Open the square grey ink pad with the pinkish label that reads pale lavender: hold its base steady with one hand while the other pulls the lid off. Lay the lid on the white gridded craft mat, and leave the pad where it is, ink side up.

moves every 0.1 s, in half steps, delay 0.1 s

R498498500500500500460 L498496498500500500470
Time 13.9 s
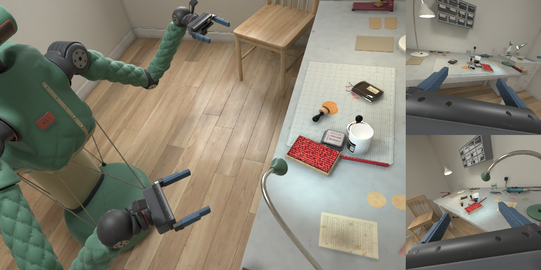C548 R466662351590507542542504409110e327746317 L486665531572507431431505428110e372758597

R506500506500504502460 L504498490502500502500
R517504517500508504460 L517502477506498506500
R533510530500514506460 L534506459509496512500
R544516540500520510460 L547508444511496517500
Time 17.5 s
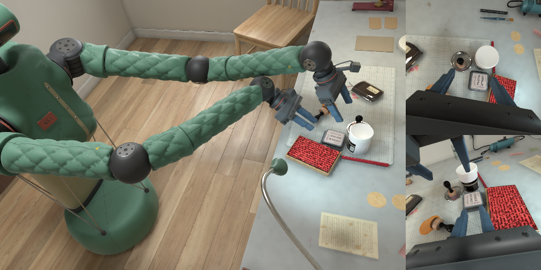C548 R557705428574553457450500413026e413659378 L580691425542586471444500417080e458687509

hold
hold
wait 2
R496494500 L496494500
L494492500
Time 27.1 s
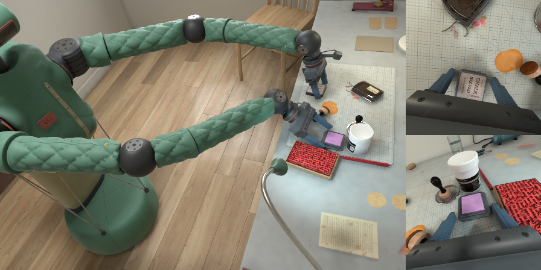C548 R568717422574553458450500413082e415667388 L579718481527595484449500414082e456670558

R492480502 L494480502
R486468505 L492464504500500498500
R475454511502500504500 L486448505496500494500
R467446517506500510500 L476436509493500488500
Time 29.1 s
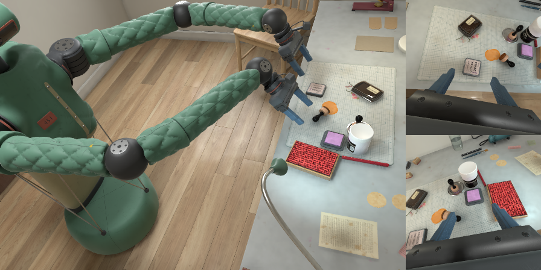C548 R551694432564567462450499413082e413653376 L564693490550582471449500414082e443667589

R496496500
hold
hold
hold
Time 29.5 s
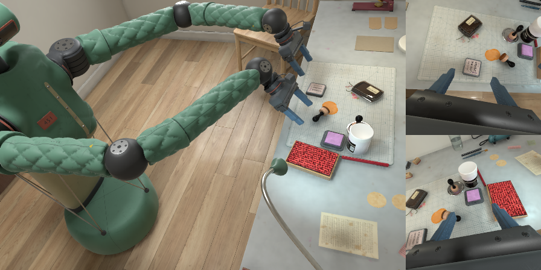C548 R551694432564567462450499413082e413653376 L564693490550582471449500414082e443667589

done
